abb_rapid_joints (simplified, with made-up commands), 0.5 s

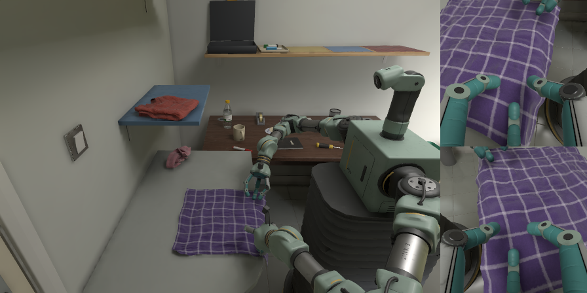R joints 59 59 -75 124 -114 46 -90, 445 -111 817, 27 72 -64, 78 -55 -29, 44, tips 0 -30 147, 26 15 147, -26 15 146. L joints 79 58 -100 123 -109 32 -83, 450 104 817, 26 -72 -64, -79 -54 29, 44, tips 0 30 147, 26 -15 147, -27 -15 147. Torso joints 264. Base. Camera 535 768 1543, 5 -88 -48, -100 -5 -2
T_ROB_R: MoveAbsJ [59.1,59.0,-75.1,123.8,-113.6,45.6,-90.0], v10, fine, tool0;
T_ROB_R: g_MoveTo 44.1;
T_ROB_R: Set_thumb [0.0,-30.2,146.8];
T_ROB_R: Set_index [25.9,15.1,146.8];
T_ROB_R: Set_middle [-26.1,14.9,146.1];
T_ROB_L: MoveAbsJ [78.8,57.8,-100.0,122.5,-108.6,31.6,-82.8], v10, fine, tool0;
T_ROB_L: g_MoveTo 44.1;
T_ROB_L: Set_thumb [0.0,29.9,146.9];
T_ROB_L: Set_index [25.7,-14.9,146.7];
T_ROB_L: Set_middle [-26.8,-14.7,146.7];
Set_torso [264.4];
Set_base [0.0,0.0,0.0];

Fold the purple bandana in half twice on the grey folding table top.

T_ROB_R: MoveAbsJ [58.8,59.2,-75.0,123.9,-113.4,45.4,-89.9], v10, fine, tool0;
T_ROB_R: g_MoveTo 47.8;
T_ROB_R: Set_thumb [0.0,-30.6,146.7];
T_ROB_R: Set_index [25.8,15.4,146.7];
T_ROB_R: Set_middle [-32.1,15.9,148.1];
T_ROB_L: MoveAbsJ [78.2,57.9,-99.9,122.8,-109.1,31.2,-82.0], v10, fine, tool0;
T_ROB_L: g_MoveTo 48.0;
T_ROB_L: Set_thumb [0.0,30.0,146.9];
T_ROB_L: Set_index [25.8,-15.1,146.7];
T_ROB_L: Set_middle [-33.4,-14.6,147.6];
